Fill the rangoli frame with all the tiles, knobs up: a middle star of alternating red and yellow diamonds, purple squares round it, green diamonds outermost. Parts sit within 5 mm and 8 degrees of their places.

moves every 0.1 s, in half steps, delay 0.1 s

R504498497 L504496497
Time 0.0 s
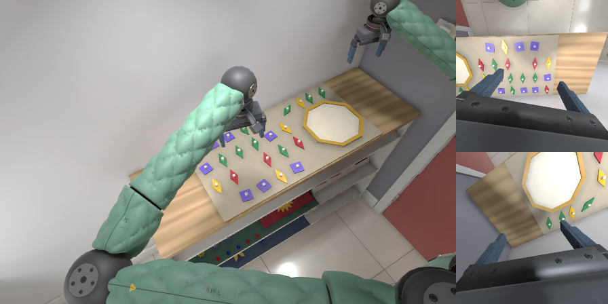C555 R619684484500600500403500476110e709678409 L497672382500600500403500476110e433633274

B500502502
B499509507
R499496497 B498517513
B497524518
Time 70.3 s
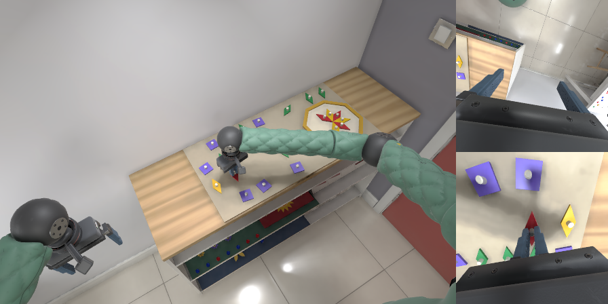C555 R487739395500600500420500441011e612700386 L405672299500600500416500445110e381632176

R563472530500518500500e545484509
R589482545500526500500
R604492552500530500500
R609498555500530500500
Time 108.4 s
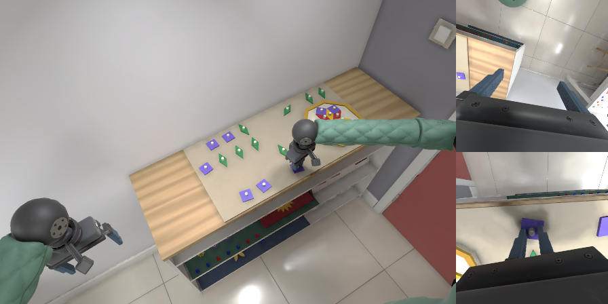C555 R550746402500600500422500438023e675683380 L405672299500600500416500445110e381632176

hold
hold
hold
R501496498500500500477
hold
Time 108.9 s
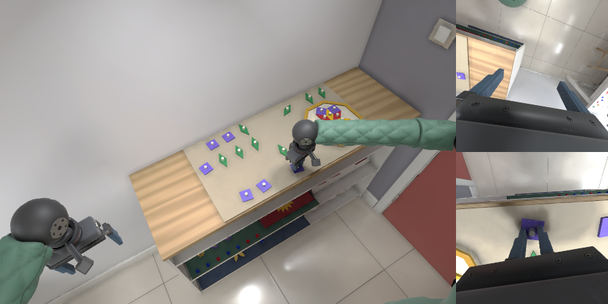C555 R550746402500600500422500438023e675683380 L405672299500600500417500445110e381632176

hold
hold
hold
hold
R503488499
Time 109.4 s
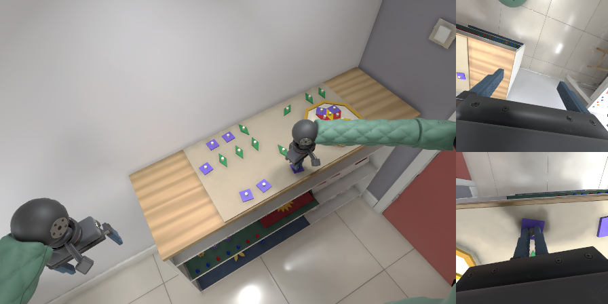C555 R550746402500600500422500438011e675683380 L405672299500600500416500445110e381632176

R503468499
R505456503
R512454508500502500500
R528460525500506500500
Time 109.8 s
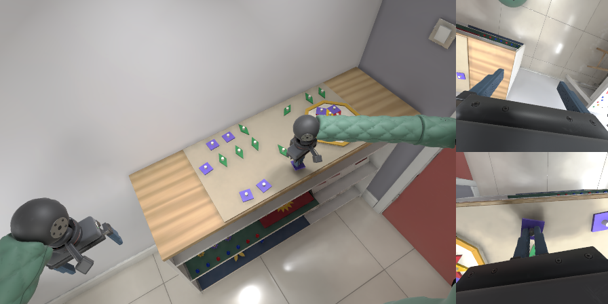C555 R551739402500600500422500438011e675681380 L405672299500600500416500445110e381632176

R552472548500512500500
R571484569500518500500e538466492
R581494579500522500500e541464489
R588498584500522500500
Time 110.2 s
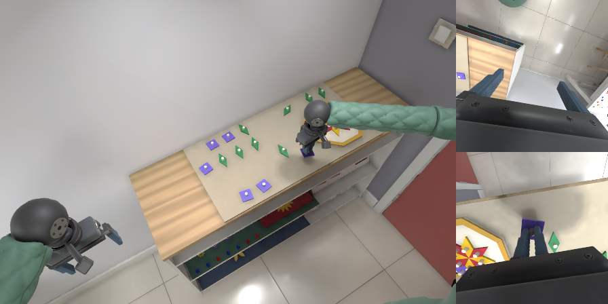C555 R562734414500600500415500447011e683674379 L405672299500600500417500445110e381632176

R590498588500522500500
R588496584502522501500
R588498587502524501500
R588498587500524500500
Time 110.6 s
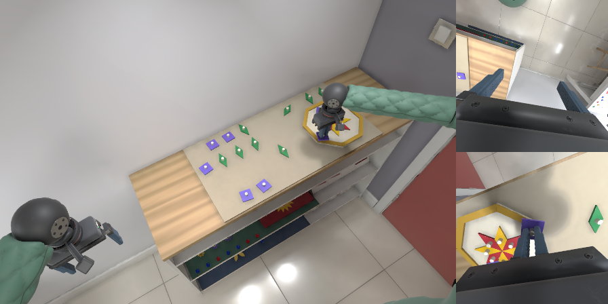C555 R582734434500600500407500462011e692666375 L405672300500600500417500445110e381632176

R588498584501522498500
R588500584503522499500
R587504586502522501500e497492505
R580508578500520500500
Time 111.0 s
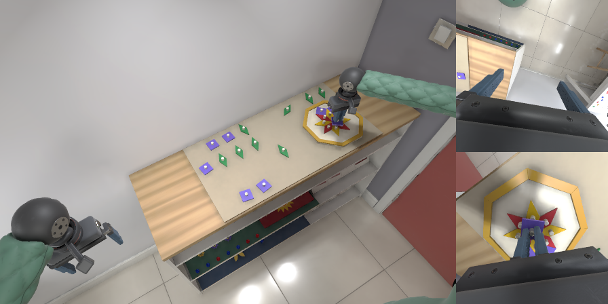C555 R601735453499600500402499479011e697662373 L405672300500600500416500445110e381632176

R566508564501518498500
R547506544503512499500
R521504520503506499500
R507500504
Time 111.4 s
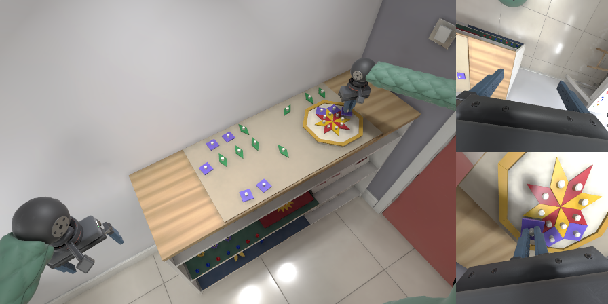C555 R613737466499600500401499490011e698661373 L405672300500600500416500445110e381632176

R501498498
hold
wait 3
R499494497
R498494495
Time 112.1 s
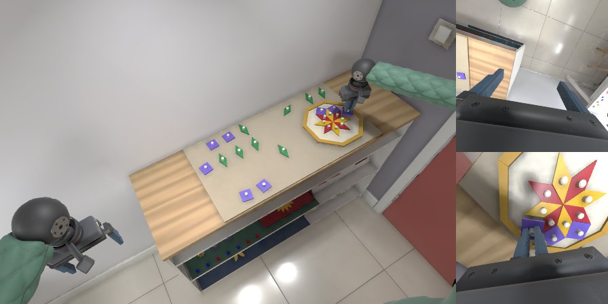C555 R614738467500600500400500490011e697661373 L405672300500600500416500445110e381632176

hold
hold
hold
R502506501501500498500
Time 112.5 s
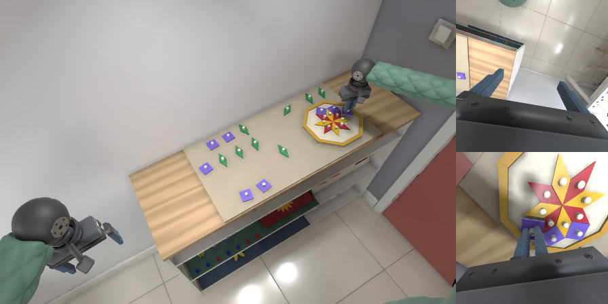C555 R614738467500600500400500490011e698661373 L405672300500600500416500445110e381632176

R502516501502500496500
R501518498503500495500
R499514497503500495500
R497506496
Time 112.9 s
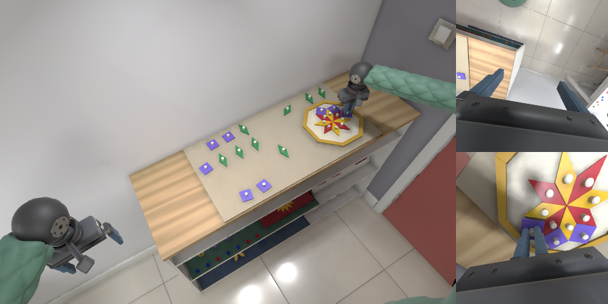C555 R614742467503600501401503490011e696663373 L405672300500600500417500445110e381632176

R498502495
R498500495499500502500
R497496496498500504500
R499498497497500505500
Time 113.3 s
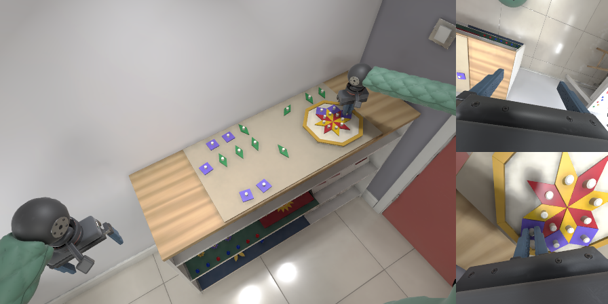C555 R614743467503600501400503491011e696664373 L405672300500600500416500445110e381632176

R501502498497500505500
R501502498
hold
hold
R499496497
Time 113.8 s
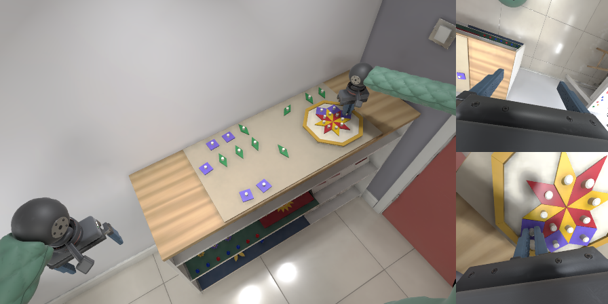C555 R613743467500600500400500490011e696664373 L405672300500600500417500445110e381632176

hold
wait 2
R501496498500500500512
hold
hold
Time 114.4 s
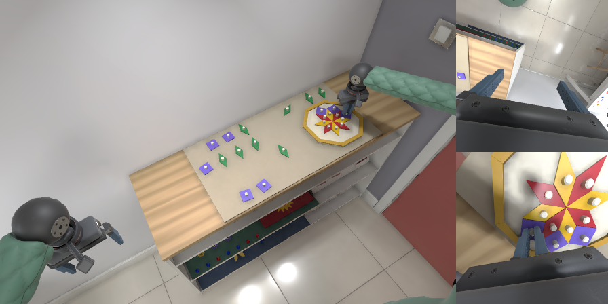C555 R613743467500600499400500490022e696664373 L405672300500600500416500445110e381632176

hold
R502492496
R502480496
R497468496
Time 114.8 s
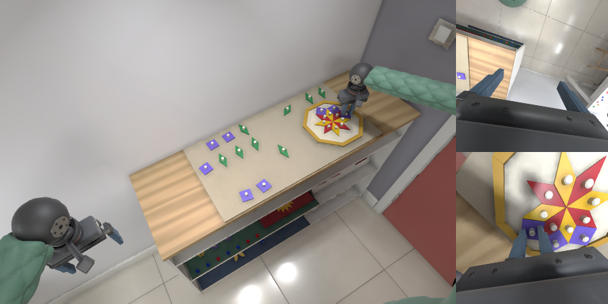C555 R614742467500600499400500490023e696664373 L405672300500600500416500445110e381632176

R487464496
R468468493
R437476488500498500500
R405484484500496500500
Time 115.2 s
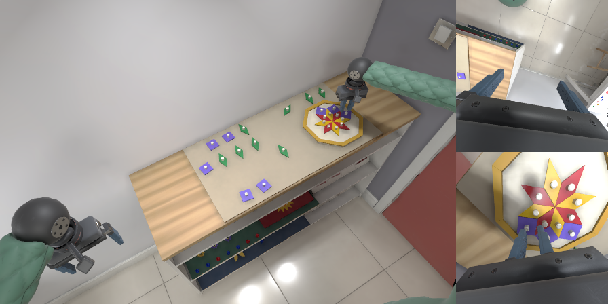C555 R608736466500600499400500490023e696663374 L405672299500600500417500445110e381632176

R386490481500494500500
R377496478500494500500
R377496477502496501500e413538539
R377496477502494501500e410534537
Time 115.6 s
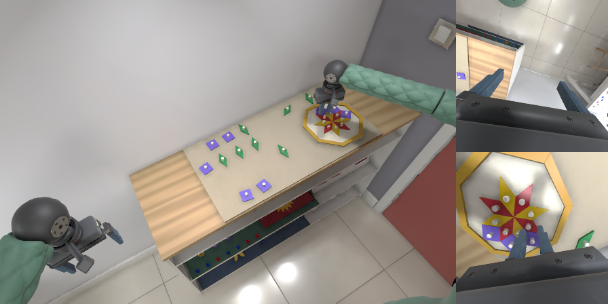C555 R583735462500600499401500486023e683670380 L405672300500600500416500445110e381632176

R377494478500494500500e401534537
R377496478500494500500
R377496478
R377496478502496501500
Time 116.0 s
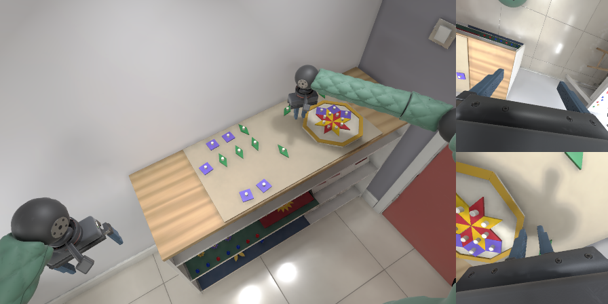C555 R556735457500600500402500482023e665676387 L405672300500600500416500445110e381632176

R378496479500494500500
R377498478500494500500e383518524
R382496481502494501500e385512520
R377496481502494501500e378514515
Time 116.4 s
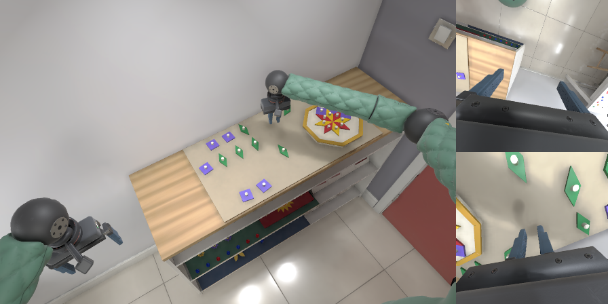C555 R528735453500600500402500478023e643681392 L405672300500600500416500445110e381632176

R377500478500494500500e374512511
R380502480e374508506
R380508480502496501500e373508499
R386516481501494503500e376508494
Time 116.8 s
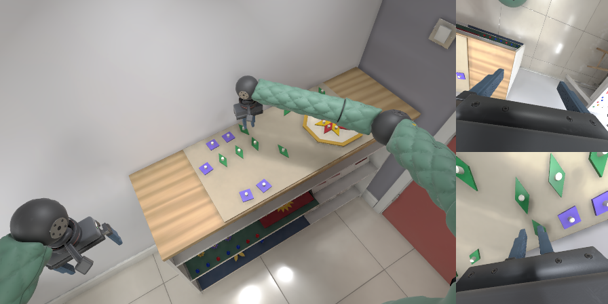C555 R496736448500600500403500474023e612684394 L405672299500600500417500445110e381632176

R409520486501494503500
R430520487
R466514492
R488506496
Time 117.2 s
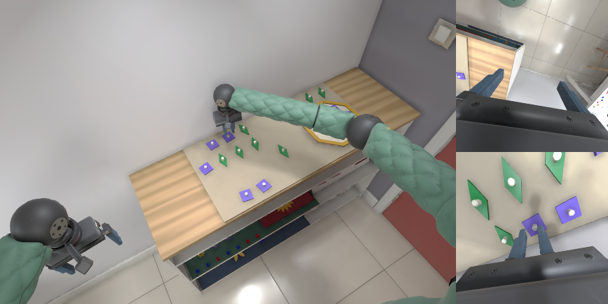C555 R481740445500600500404500471023e599685393 L405672299500600500416500445110e381632176

hold
R503498499
hold
hold
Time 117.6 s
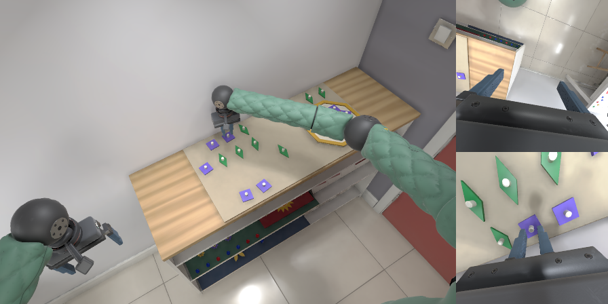C555 R480741445499600500404500471023e597685392 L405672299500600500416500445110e381632176

hold
hold
R506496501
R508496502
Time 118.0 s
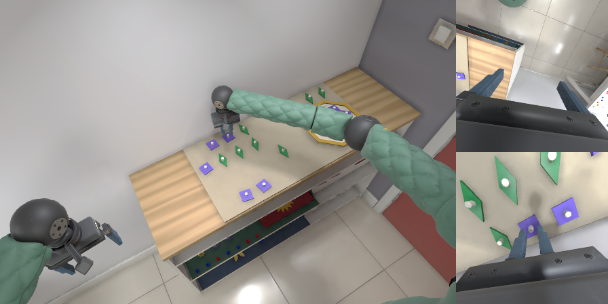C555 R480741445499600500404500471023e597685392 L405672299500600500417500445110e381632176

hold
R503498499
hold
hold
R503504499
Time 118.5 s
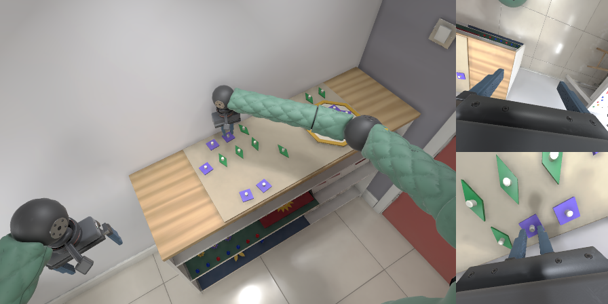C555 R481741446499600500404499471023e597686392 L405672299500600500416500445110e381632176

R503514499501498498500
R503518499
R503514499
R503508499
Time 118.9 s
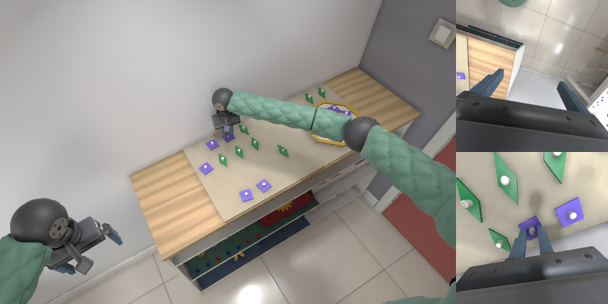C555 R481745446500600500404501471023e596687392 L405672299500600500416500445110e381632176

hold
R504500497
hold
hold
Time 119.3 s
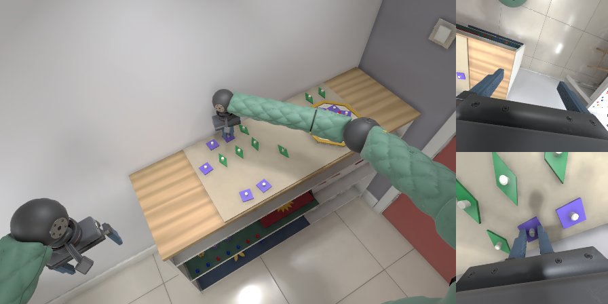C555 R481746446500600500404501471023e596687391 L405672299500600500416500445110e381632176

R503496499500500500477
hold
hold
hold
hold
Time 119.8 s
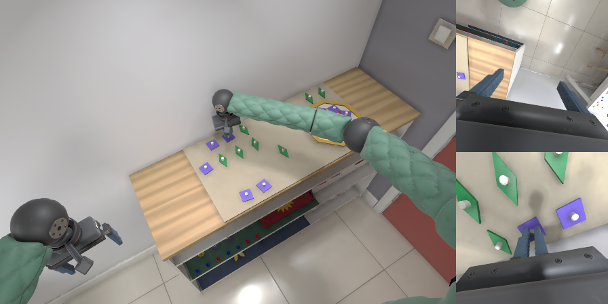C555 R481746446501600500404501471011e596687391 L405672299500600500416500445110e381632176

R503484499
R503464499
R509452500
R518452500
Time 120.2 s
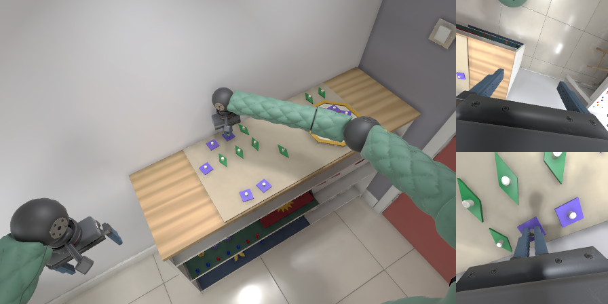C555 R481742446501600500404501471011e597686392 L405672299500600500416500445110e381632176

R548460502e527488509
R580472502497502501500e560490510
R607486505
R623494505500502500500
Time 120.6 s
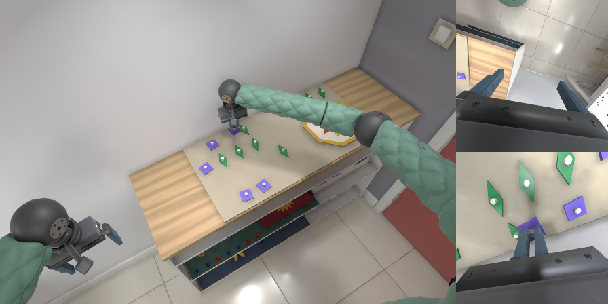C555 R491734446500600500404500471011e608683394 L405672299500600500416500445110e381632176

R627498506500502500500
R625498505498502499500
R626500503498504499500e595492489
R628498504e601486486
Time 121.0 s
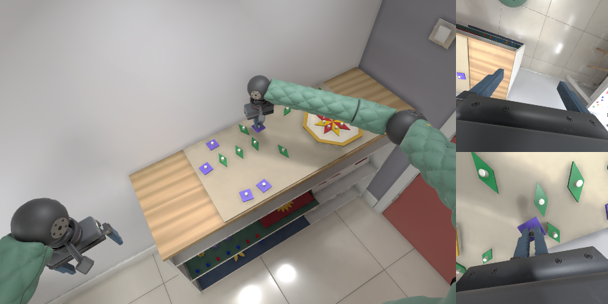C555 R518734447500600500404500472011e633683393 L405672299500600500417500445110e381632176

R630500505e598482482
R629500506500502500500
R630498505
R630498505500502500500
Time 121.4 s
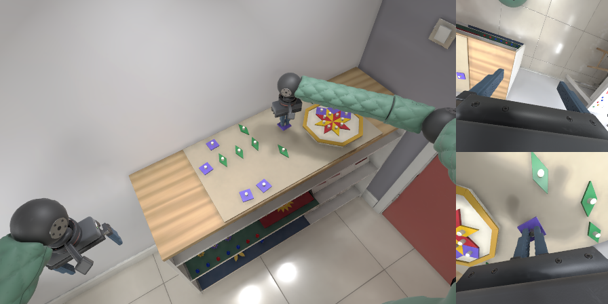C555 R545734449500600500403500474011e658679389 L405672299500600500417500445110e381632176

R625498505498502499500
R627498506497504501500
R625498505
R623500504500502500500e574456468
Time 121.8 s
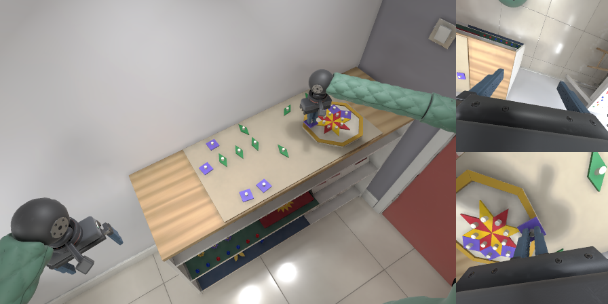C555 R577734450500600500403499477011e685670379 L405672299500600500416500445110e381632176

R626502503e571454466
R628504504500502500500
R609508501500502500500
R590508503
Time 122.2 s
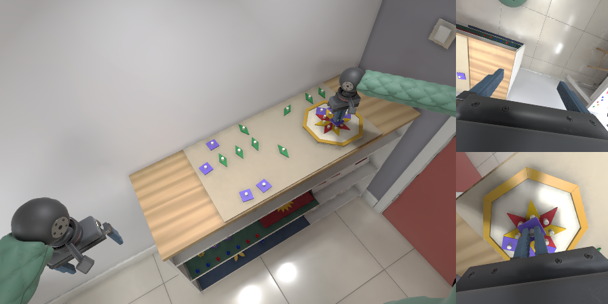C555 R605736452500600500402500478011e702658370 L405672299500600500417500445110e381632176

R558506500
R527502500
R507502499
hold
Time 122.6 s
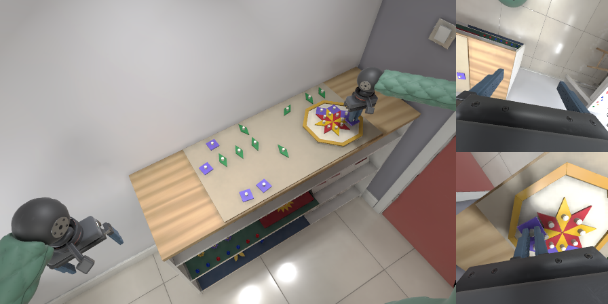C555 R616737452500600500402500478011e706655367 L405672300500600500417500445110e381632176

R500496496
hold
R500494496500502500500
R499496497
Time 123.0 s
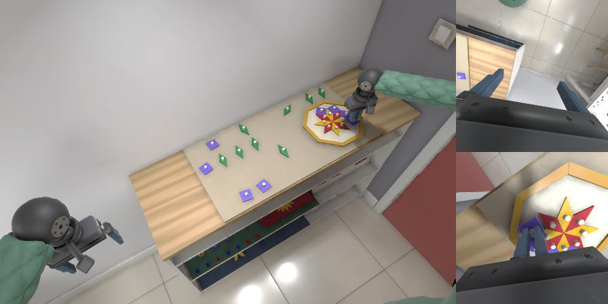C555 R616738452500600500402500478011e706655367 L405672300500600500416500445110e381632176

R499500497
R499508497499500497500
R500516496500502496500
R500516496501502494500
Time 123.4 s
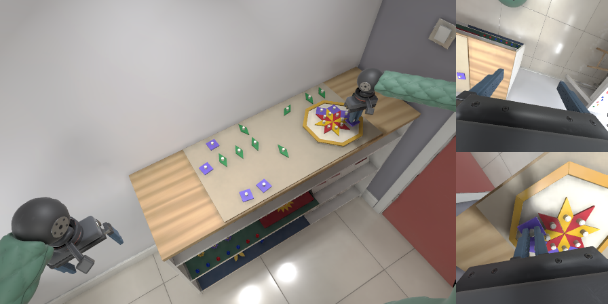C555 R616739452501600499402500479011e706656367 L405672300500600500416500445110e381632176

R499512497501500494500
R499506497499500497500
R499500497
R496498498501500503500
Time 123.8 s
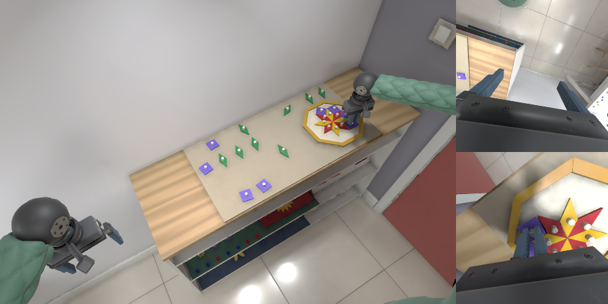C555 R616742452504600499402504480011e704658368 L405672300500600500416500445110e381632176

R496498498503500504500
R499500497502500505500
R499502497502500505500
hold
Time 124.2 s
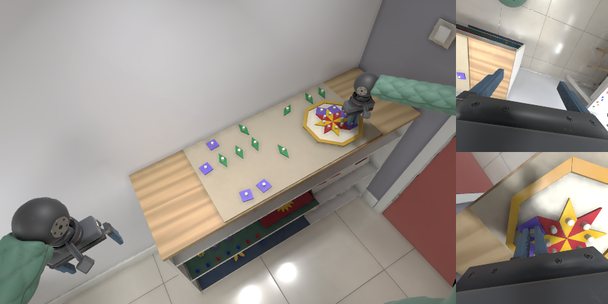C555 R615743452501600500402501480011e705658368 L405672300500600500416500445110e381632176

R501500498
hold
R501500498500500500500
hold
hold
R501496498
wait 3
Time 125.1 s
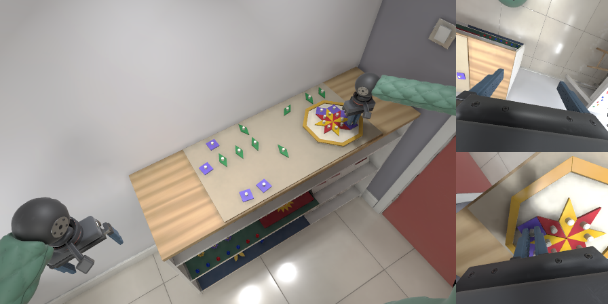C555 R615743452500600500402500480011e705658368 L405672300500600500416500445110e381632176

R499496497500500500512
hold
hold
hold
hold
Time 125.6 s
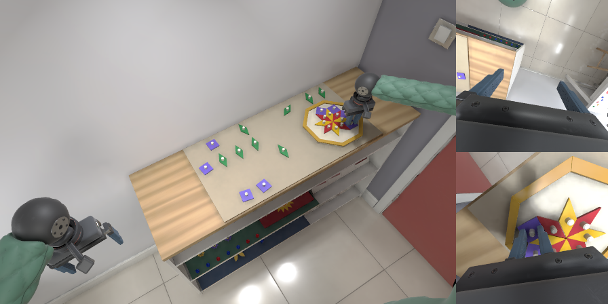C555 R615743452500600500402500480023e705658368 L405672300500600500416500445110e381632176

R502484496
R500470496
R493464492
R479466483
